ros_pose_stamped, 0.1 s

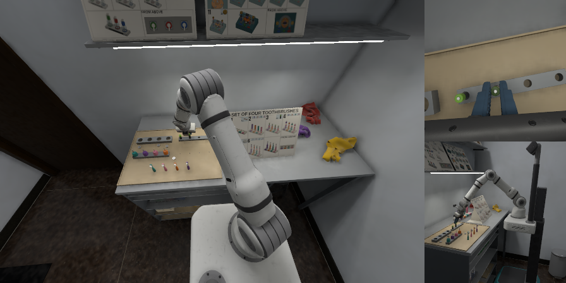R 648 255 72, 43 -5 -90, -11 -99 1, 13. Base. Camera 1 145 759, 63 -4 -77, -7 -100 0
pose: {position: {x: 0.6481, y: 0.2551, z: 0.0716}, orientation: {x: 0.974, y: -0.051, z: 0.221, w: 0.015}}
gripper: {position: 0.0128}
base: {forward: 0.0000, left: 0.0000, turn_left: 0.000}

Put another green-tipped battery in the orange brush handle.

pose: {position: {x: 0.6484, y: 0.2520, z: 0.1009}, orientation: {x: 0.974, y: -0.053, z: 0.221, w: 0.015}}
gripper: {position: 0.0000}
